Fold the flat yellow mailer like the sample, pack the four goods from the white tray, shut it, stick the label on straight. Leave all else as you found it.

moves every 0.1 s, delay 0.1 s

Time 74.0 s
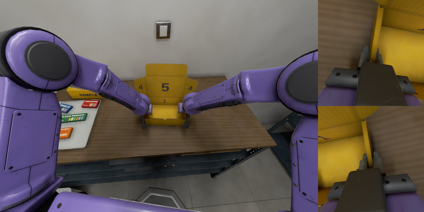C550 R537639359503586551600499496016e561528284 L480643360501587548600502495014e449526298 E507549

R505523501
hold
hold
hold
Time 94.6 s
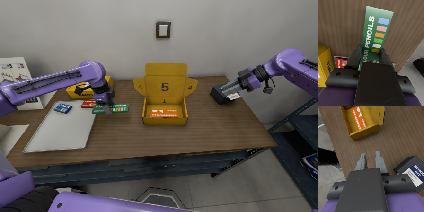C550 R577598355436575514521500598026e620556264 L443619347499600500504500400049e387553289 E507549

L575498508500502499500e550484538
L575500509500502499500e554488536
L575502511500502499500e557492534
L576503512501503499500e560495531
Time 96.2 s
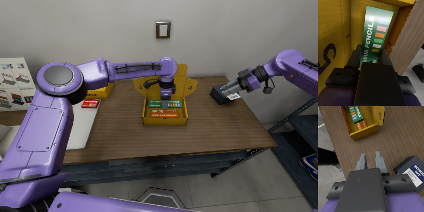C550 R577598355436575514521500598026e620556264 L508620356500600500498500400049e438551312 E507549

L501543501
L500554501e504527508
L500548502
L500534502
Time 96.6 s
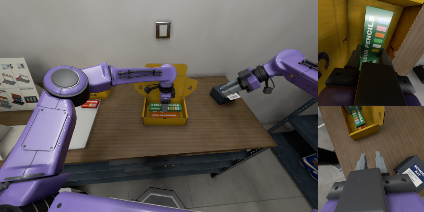C550 R577598355436575514521500598026e620556264 L508632356500600500498500400049e439557314 E507549

L500522501
L500512500
L500506500500501500510
L500502500
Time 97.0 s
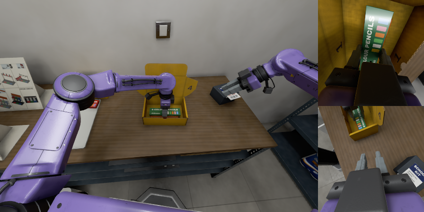C550 R577598355436575514521500598026e620556264 L508639356500600500498500400049e439560314 E507549

hold
hold
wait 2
L500484500
L500469500
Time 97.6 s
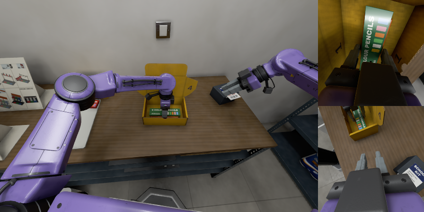C550 R577598355436575514521500598026e620556264 L508639356500600500497500400059e440560314 E507549

L500454500
L496450498e491477493
L481455496e478478492
L462463494e461480490
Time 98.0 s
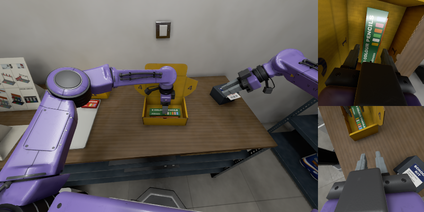C550 R577598356436575514521500598026e620556264 L508627356500600500497500400059e437553312 E507549

L444475492e446484487
L433485490500500500503e438489484
L428493489e436495481
L427498489499500500504e436500477
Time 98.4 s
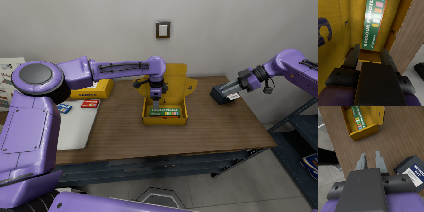C550 R577598355436575513521500598026e620556264 L491618354500600501497501400059e419548308 E507549

L427500489499501500500e438504474
L426501489499501500505e441507471
L426501492e444510469
L425502495e449513468
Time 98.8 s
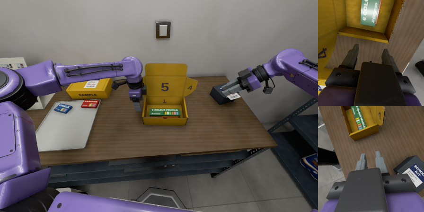C550 R577598355436575513521501598026e620556264 L469618351501600500496500400064e400550299 E507549

L426504501e456517470
L426506507
L428508514499501501500
L429510520500501501503
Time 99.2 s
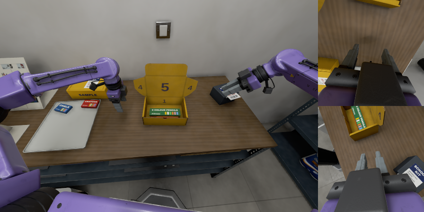C550 R577598355436575513521500598026e620556264 L446619352501600500496500400064e387555290 E507549

L431510526
L432511529500500501504
L433512531e495513499
L434512532500501501500e499513504
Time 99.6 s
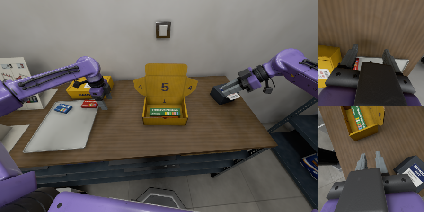C550 R577598355436575514521500598026e620556264 L425622360501600500495500400068e383559287 E507549

L434512532e502512507
L434512532e505511509
L434511533501500500503
L438510531
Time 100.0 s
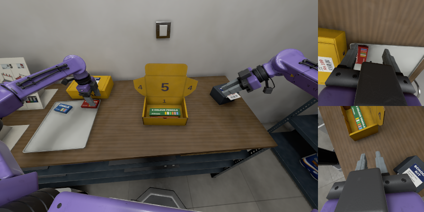C550 R577598355436575514521500598026e620556264 L404626370501600499494499400071e384562290 E507549

L455508523
L474505513
hold
hold
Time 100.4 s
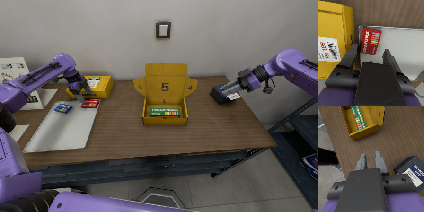C550 R577598355436575514521500598026e621556264 L390628377501600500494500400071e387564293 E507549

L500499500500500501500
hold
hold
hold
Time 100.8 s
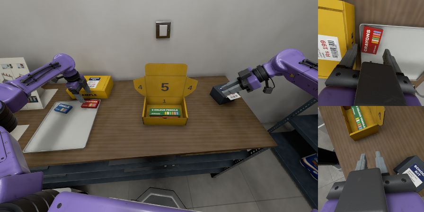C550 R577598355436575514521500598026e620556264 L390628377500600500494500400071e387564294 E507549

L501514500
L502528500
L502537500
L501535501500501500500
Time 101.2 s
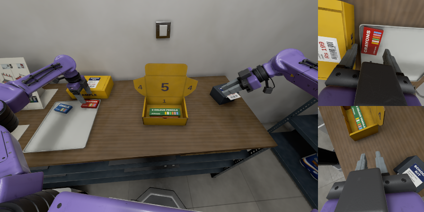C550 R577598356436575514521500598026e620556265 L390632377500600500494500400071e388566295 E507549

L501527501
L501519499
L501511490
L500506483
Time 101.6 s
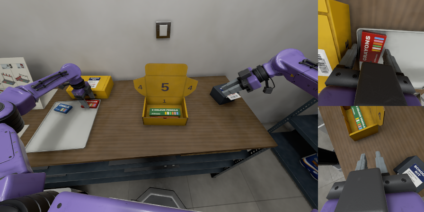C550 R577598355436575514521500598026e620556264 L391641377500600500494500400071e388568295 E507549

L499505483
L499506489e490505489
L499506495e496505496
hold
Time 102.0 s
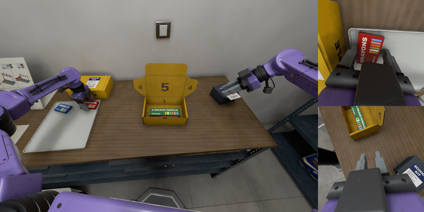C550 R577598356436575514521500598026e620556265 L391643373500600500493500400071e384569291 E507549

hold
hold
hold
L500500500500500500486
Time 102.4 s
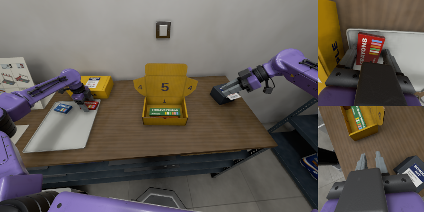C550 R577598355436575513521500598026e620556264 L390644372500600500494500400071e384569291 E507549

hold
hold
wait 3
L507480497
L516462493
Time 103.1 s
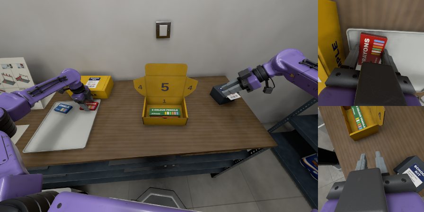C550 R577598355436575514521500598026e620556264 L390644373500600500494500400060e384569291 E507549

L531451487
L545454481500499500500
L556465476
L562474474e496490492
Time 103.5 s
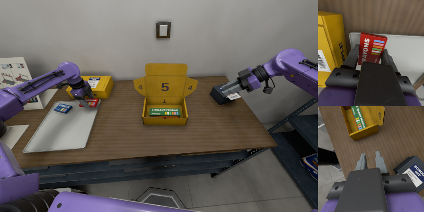C550 R577598356436575513521500598026e620556265 L400630369500600500494500400060e382563287 E507549

L564481473
L565484472
L566485472
L567486472500499500500
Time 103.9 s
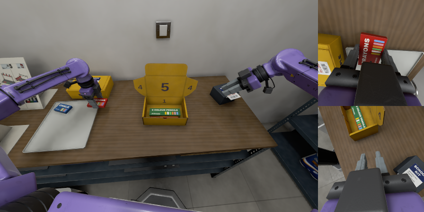C550 R577598355436575513521501598026e620556264 L419624360500600500495500400060e382560286 E507549

L568487474e514485512
L569488478e519485517
L571491484e527483523
L572493490e534483528
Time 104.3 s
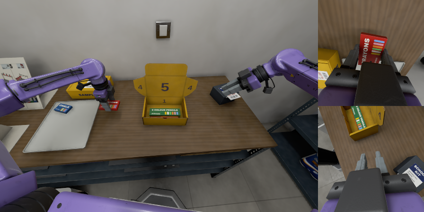C550 R577598355436575513521500598026e620556264 L440620353500600501496501400060e387555290 E507549

L573496496499499499500e541484531
L573498501e546487532
L572501506e553490533
L572502510e556493531
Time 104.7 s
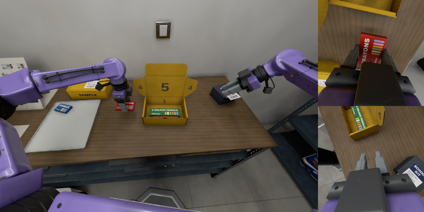C550 R577598355436575514521500598026e620556264 L463619351500600500496500400060e401550300 E507549

L571503512e559497529
L570503513e560500525
L563503512501499499500e555502520
L553503510e548504515
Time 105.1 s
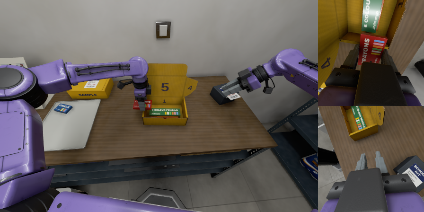C550 R577598355436575514521500598026e620556264 L485620354500600499496499400060e419549308 E507549

L535502507
hold
L506500502
hold
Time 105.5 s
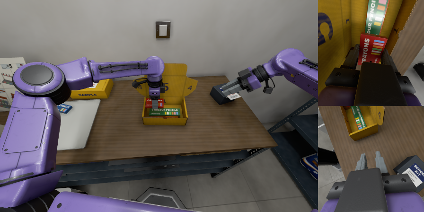C550 R577598355436575514521500598026e620556264 L496620356500600500497500400060e427550310 E507549

hold
hold
L500519500
L500537500
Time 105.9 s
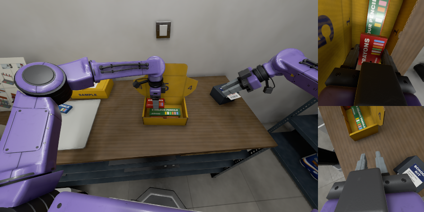C550 R577598355436575514521500598026e620556264 L496620357501600500497500400060e427550311 E507549

L500546500
L500540500e503519507
L500528500e502515505
L500518500e501512504
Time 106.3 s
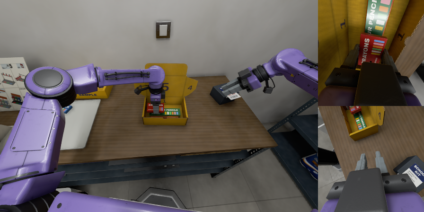C550 R577598355436575513521500598026e620556264 L496633357500600500497500400060e428556312 E507549

L500509500
L500504500500500500510
hold
hold
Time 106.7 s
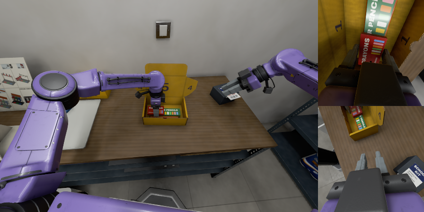C550 R577598355436575514521500598026e620556264 L496636357501600500497500400070e428558313 E507549

hold
L500487499
L500474499
L500463500
L496460500
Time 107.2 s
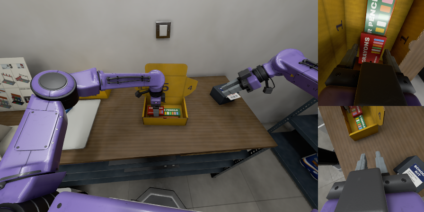C550 R577598355436575513521501598026e620556264 L496632357500600500497500400070e428555312 E507549

L479463501500501501500e482484491
L458469503500502502500e467488488
L439481504500503503500e455494485
L427491505500504503500e450499483
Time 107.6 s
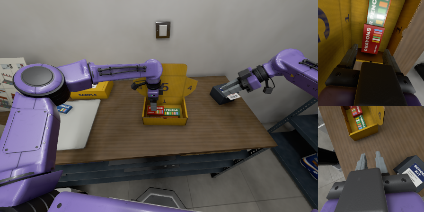C550 R577598355436575513521500598026e620556264 L489621357499600500496500400070e420550309 E507549

L422499505500504503500e449503481
L421503505500504504500e450506479
L421505505500504504500e453509478
L422505505500504504500e455511476
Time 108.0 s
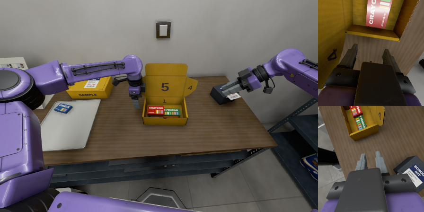C550 R577598355436575514521500598026e620556264 L466620359496600501492501400070e404552303 E507549

L421505506500504504500e458513475
L421505506500504504500
L421505505500504504500
L421505505501504504500
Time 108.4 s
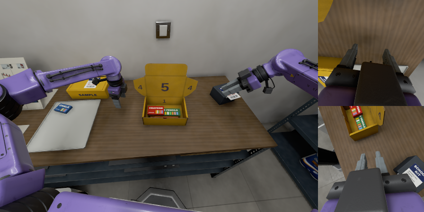C550 R577598355436575513521500598026e620556264 L441622361493600501488501401070e391556295 E507549

L421505505501504504500
L421505506501504503500e474516476
L421505506500504504500e477518477
L421506505500504504497e481516480
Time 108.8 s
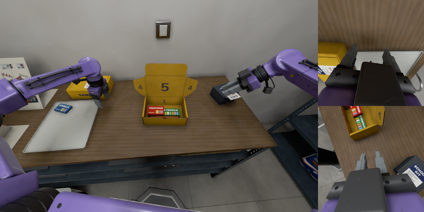C550 R577598355436575514521500598026e620556264 L417623363490599503483501401070e382560287 E507549

L421505505500503504497e484513481
L421505505501503504500e487510484
L422504505501504504500e490509488
L422505505501504504500e493508492
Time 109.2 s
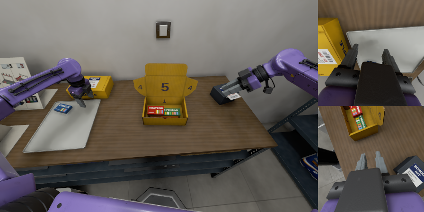C550 R577598355436575514521500598026e620556264 L392625365486599504479501402067e378564282 E507549

L422505506500504504500e496510495
L421505506500504504500e499508500
L421504506501504504500
L425504505501504503500
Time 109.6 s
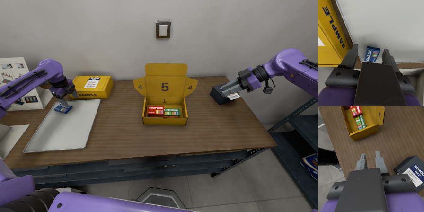C550 R577598355436575514521500598026e620556264 L368627367483598504475500403067e377567281 E507549

L446502504
L469501502501501502500
hold
hold
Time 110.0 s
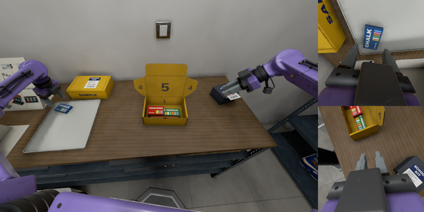C550 R578598355436575514521500598026e621556264 L351628368481598505472500404067e379567283 E507549

hold
hold
L500517501
L501533501
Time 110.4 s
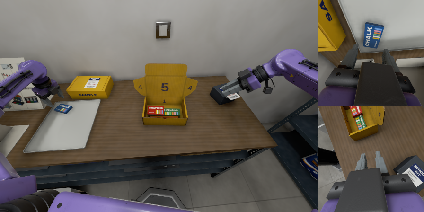C550 R577598355436575514521500598026e620556264 L351628368480598506472500404067e378567283 E507549

L502542501
L502539500
L501529500
L501521499
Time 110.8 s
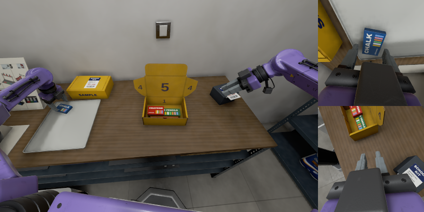C550 R577598355436575513521500598026e620556264 L351639368480598505472500404067e379570285 E507549

hold
L500506500
hold
hold
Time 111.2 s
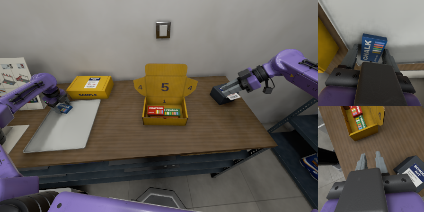C550 R577598355436575514521500598026e620556264 L351643369480598506472500404067e379571285 E507549

hold
L501500500500500500486
hold
hold
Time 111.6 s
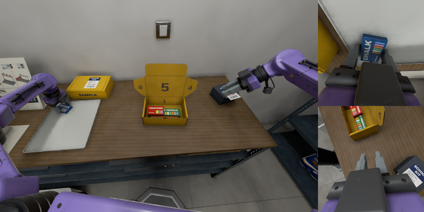C550 R577598355436575514521500598026e620556264 L351644369480598506472500404054e379571285 E507549

hold
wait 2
L508480498
L519462496
L536453492500499500500e489487482
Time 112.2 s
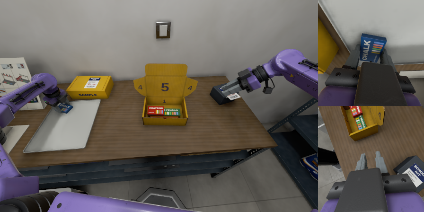C550 R577598355436575513521500598026e621556264 L352642368480598506472500404055e379570284 E507549

L550457488500498500500e489491482
L561469486500497500500
L567479486500496500500
L570486485
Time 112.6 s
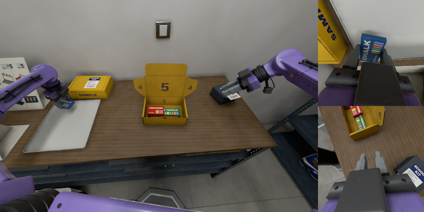C550 R577598356436575513521500598026e620556265 L367629365480598506474500403055e375567278 E507549

L572489485499496499500
L572489484
L572490484499497499500
L572490484500497500500e508490511
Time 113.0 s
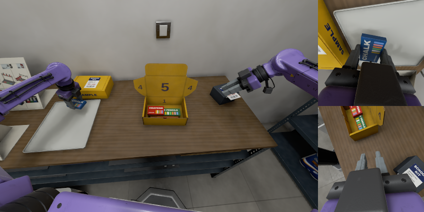C550 R577598355436575513521500598026e620556264 L389625360480598505478500402055e376564278 E507549

L572490484500497500500e511489515
L572490484500496500500e514487518
L573490484e518483521
L573490485499497499500e521481523
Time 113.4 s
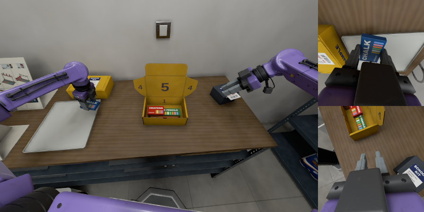C550 R577598355436575513521500598026e620556264 L411622356479598504481501402055e379560283 E507549

L573491485499497499500e525479525
L573491487500497499500e531478528
L573493489500496500500e535478529
L573494492e541479531
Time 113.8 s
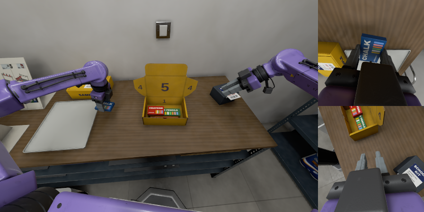C550 R577598355436575514521500598026e620556264 L434619351480598503485500401055e388554291 E507549

L573496495500497500500e547481532
L573497499500497499500e551484531
L574499503500497499500e555488530
L574500505500497499500e559492529
